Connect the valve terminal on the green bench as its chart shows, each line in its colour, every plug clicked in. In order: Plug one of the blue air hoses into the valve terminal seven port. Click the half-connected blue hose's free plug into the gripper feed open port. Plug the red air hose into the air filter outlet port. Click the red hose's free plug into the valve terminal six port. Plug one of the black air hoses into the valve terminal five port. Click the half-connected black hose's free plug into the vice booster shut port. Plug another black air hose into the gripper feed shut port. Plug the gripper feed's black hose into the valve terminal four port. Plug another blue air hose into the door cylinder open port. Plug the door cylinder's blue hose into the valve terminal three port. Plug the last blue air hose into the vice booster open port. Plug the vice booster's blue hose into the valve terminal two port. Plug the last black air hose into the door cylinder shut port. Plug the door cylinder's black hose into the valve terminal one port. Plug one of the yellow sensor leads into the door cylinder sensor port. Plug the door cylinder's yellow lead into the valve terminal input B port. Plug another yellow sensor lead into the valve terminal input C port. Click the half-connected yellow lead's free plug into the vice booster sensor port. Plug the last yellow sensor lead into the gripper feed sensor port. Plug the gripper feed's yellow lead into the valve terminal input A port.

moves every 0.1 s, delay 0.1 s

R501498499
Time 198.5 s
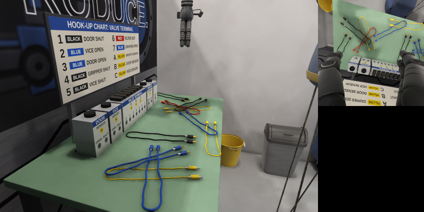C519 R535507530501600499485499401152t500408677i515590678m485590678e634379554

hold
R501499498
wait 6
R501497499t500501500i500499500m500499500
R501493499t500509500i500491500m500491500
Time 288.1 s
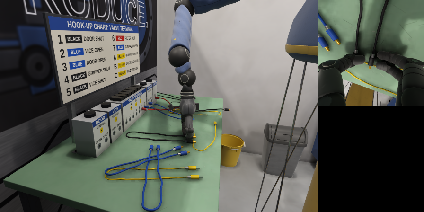C519 R533607446506599484506515599027t500475658i515524660m485524660e536461550

R501501500
Ri500501501
Rt500499501
Rt500503501i500497501m500496500
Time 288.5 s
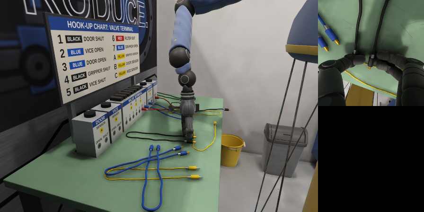C519 R533607446506599484506516599026t500475658i515523659m485524660e536462550

Rt500504501i500496501m500495500
Rt500505501m500495500
Rt500504500i500495500m500495500
Rt500503500i500495500m500495500
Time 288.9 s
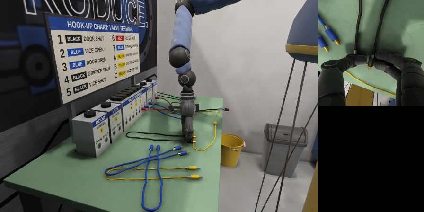C519 R533607446506599484506516599017t500479659i515519660m485519660e536462550

Rt500503500i500495500m500495500
Rt500503500i500495500m500495500
Rt500504500i500495500m500495500
Rt500501500i500495500m500495500
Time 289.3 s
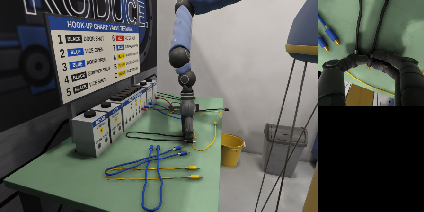C519 R533607446506598484506516599009t500482659i515514660m485514660e537462550

Rt500503498i500497498m500497498
Rt500504498i500497498m500497498
R501496499m500497498
R501490499e499492502
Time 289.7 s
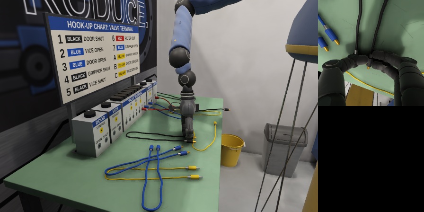C519 R533607446506598484506516599008t500482659i515512660m485512660e537462550

R501479499e500487504
R501471499e501481507
R501469499500500500500t500505498i500496499m500496498e502480507
R501472499
